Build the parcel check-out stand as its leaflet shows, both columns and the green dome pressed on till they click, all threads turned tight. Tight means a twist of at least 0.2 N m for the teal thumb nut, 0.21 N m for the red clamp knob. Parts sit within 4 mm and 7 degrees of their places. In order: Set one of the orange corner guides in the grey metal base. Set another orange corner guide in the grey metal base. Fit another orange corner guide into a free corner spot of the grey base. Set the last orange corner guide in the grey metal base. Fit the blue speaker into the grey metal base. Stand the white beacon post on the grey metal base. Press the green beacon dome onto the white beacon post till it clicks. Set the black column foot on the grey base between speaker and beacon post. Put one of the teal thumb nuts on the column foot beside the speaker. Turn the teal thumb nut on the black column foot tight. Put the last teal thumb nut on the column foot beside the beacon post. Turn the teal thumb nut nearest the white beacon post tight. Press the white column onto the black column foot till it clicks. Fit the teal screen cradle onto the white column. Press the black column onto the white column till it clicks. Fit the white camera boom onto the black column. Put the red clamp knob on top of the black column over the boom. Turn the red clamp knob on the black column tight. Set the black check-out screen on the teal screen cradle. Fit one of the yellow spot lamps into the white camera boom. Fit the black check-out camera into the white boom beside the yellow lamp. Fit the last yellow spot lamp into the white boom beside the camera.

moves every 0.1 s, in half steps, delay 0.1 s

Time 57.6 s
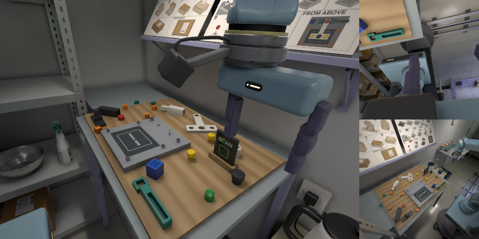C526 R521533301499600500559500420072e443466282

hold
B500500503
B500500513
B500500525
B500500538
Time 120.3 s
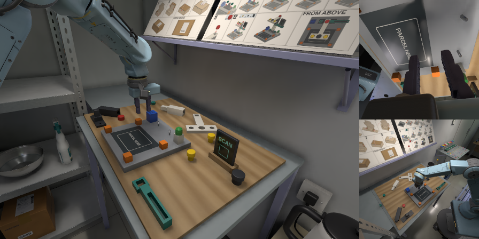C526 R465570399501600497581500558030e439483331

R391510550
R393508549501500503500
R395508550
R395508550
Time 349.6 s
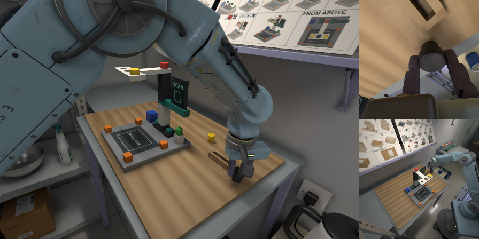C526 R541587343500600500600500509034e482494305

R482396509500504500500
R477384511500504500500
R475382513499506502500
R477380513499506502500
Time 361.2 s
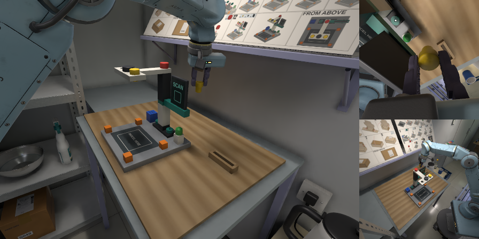C526 R515540389497599516599500517026e466486316

R452394478499494502500
R450396473499494502500
R443400469500494500500
R438406465500494500500
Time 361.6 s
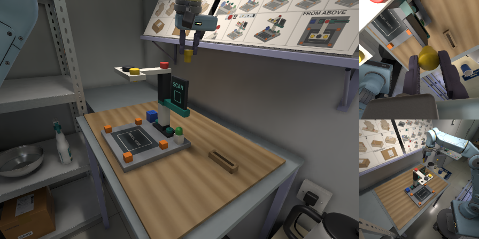C526 R503513383495599516597501522026e457479312

R433416466500494500500
R433434472499494502500
R428468489499494502500
R425504509500494500500
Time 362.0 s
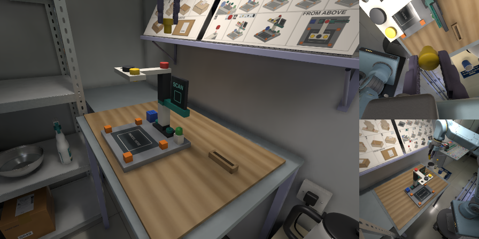C526 R489497377495598516596501526026e447473306

R422538531498494499500
R421562543500494500500
R421574550500494500500
R421574548500494500500
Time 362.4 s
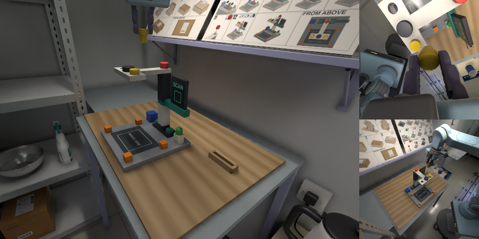C526 R472506384494599516595501531026e439470303

R426566545
R439556537502496501500
R456540526502496501500
R474524515
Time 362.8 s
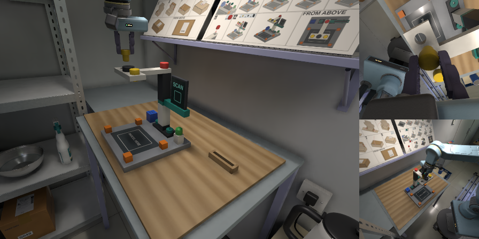C526 R457520393493599515594501534026e436470306

R489510507
R497504503
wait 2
R500502500
R500506500
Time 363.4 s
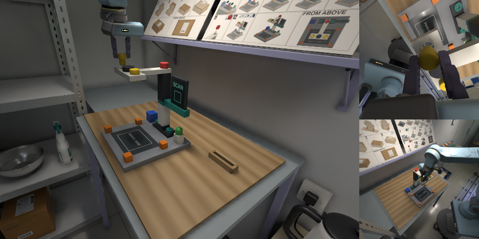C526 R455522394493599516594501535026e435470307

R500510500
R501512498498500499500
R501512498
R500512500
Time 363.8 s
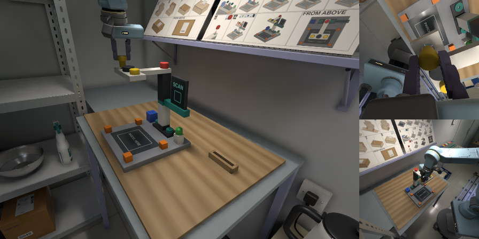C526 R455524394493599515594501535026e435470307

R500512500
R500512500
R500510500
R500510500e507500498
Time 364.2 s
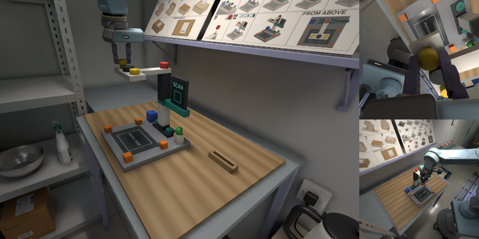C526 R455526394494599515594501535026e435470308

R500512500e507500498
R500512500e504500499
R500508500
R500504500
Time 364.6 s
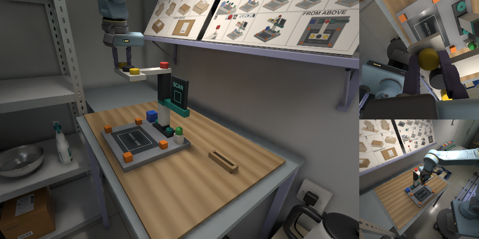C526 R455529394494599515594501535026e437470308

hold
hold
R500500500500500500510
R500500500500500500506
